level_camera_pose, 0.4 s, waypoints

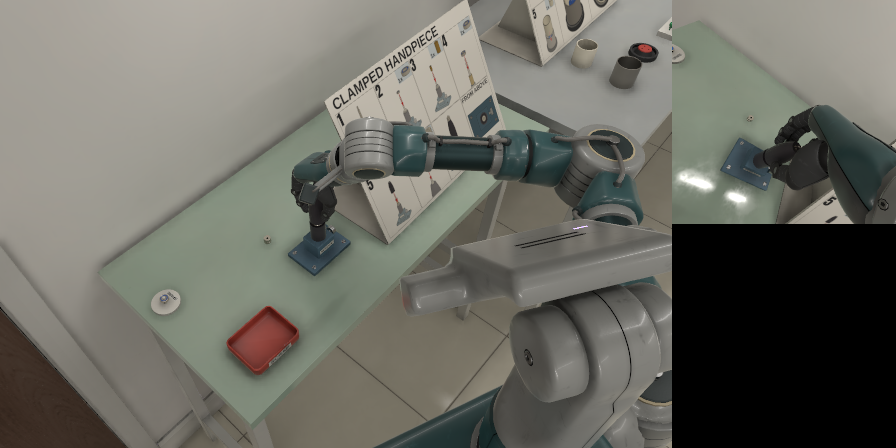R -52 743 649, 0 100 0, -71 0 70, 21, tips 15 28 124, 24 64 125, 7 64 126, -10 40 61, -21 40 55. Base. Camera 864, -2 77 64, 100 3 0
R487686412500600500429500570021t500500500i500500500m500500500r500500500l500500500 B500500500

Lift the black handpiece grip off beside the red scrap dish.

R487681412500600500429500570007t500508498i500496499m500495498r500501497l500501497
